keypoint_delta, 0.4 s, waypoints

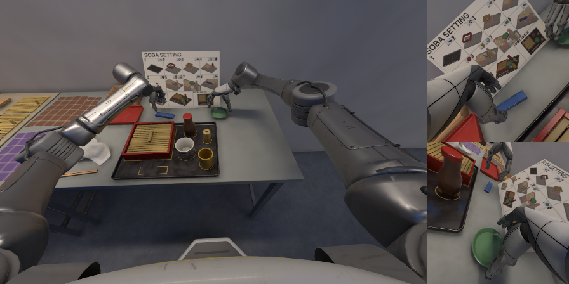R 34 513 676, 0 100 0, -92 0 38, 104, tips 9 -10 133, 25 112 135, 7 112 135, -11 113 132. L -285 476 650, 0 100 -1, -21 -1 -98, 53, tips 13 -16 134, 25 -86 135, 6 -86 135, -11 -86 131. Base. Head -3 50. Camera 1387, 0 77 64, 100 0 0

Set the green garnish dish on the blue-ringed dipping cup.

R502533497496503501496498501t500500500i500500500m500500500r500500499 L500500500501500504499500496t500500500i500501500m500500500r500500500 B500500500 E500500
